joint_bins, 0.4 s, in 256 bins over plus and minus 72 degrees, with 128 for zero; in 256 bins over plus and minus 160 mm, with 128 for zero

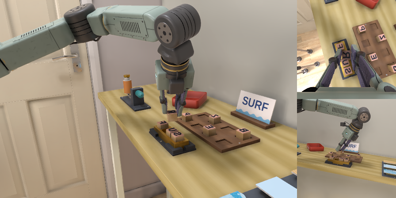R joints 12 110 101 81 86 109 -143, 660 -357 97, 30 43 -85, 83 -56 0, 25. Torso joints 618. Camera 247 -811 303, 57 77 -28, 79 -61 -7

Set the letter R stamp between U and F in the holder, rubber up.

131 131 138 120 113 127 109 36 128
